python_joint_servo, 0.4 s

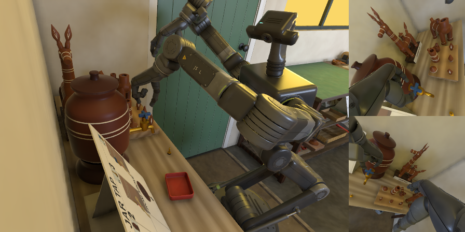R joints 143 38 -86 103 -83 97 -115, 449 -131 341, 0 0 -100, 100 0 0, 96, tips 15 -12 123, 21 106 124, 4 106 125, -13 107 122, -28 104 102. L joints 123 31 -87 92 89 -74 37, 556 61 233, 0 0 -100, -89 46 0, 18, tips 15 -23 124, 16 -69 125, 6 -44 73, -10 -41 66, -21 -39 59. Torso joints 183. Camera 623 737 596, -21 -83 -52, -98 20 9
right.servo_j([2.496, 0.667, -1.500, 1.798, -1.449, 1.689, -1.999])
right.gripper.move(0.096)
right.move_thumb(0.015, -0.012, 0.123)
right.move_index(0.021, 0.106, 0.124)
right.move_middle(0.004, 0.106, 0.125)
right.move_ring(-0.013, 0.107, 0.122)
right.move_little(-0.028, 0.104, 0.102)
left.servo_j([2.141, 0.546, -1.517, 1.605, 1.555, -1.293, 0.639])
left.gripper.move(0.018)
left.move_thumb(0.015, -0.023, 0.124)
left.move_index(0.016, -0.069, 0.125)
left.move_middle(0.006, -0.044, 0.073)
left.move_ring(-0.010, -0.041, 0.066)
left.move_little(-0.021, -0.039, 0.059)
torso.move(0.183)

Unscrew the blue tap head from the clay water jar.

left.servo_j([2.119, 0.551, -1.524, 1.624, 1.531, -1.270, 0.654])
left.gripper.move(0.025)
left.move_thumb(0.015, -0.019, 0.124)
left.move_index(0.016, -0.075, 0.125)
left.move_middle(0.006, -0.044, 0.075)
left.move_little(-0.021, -0.039, 0.060)
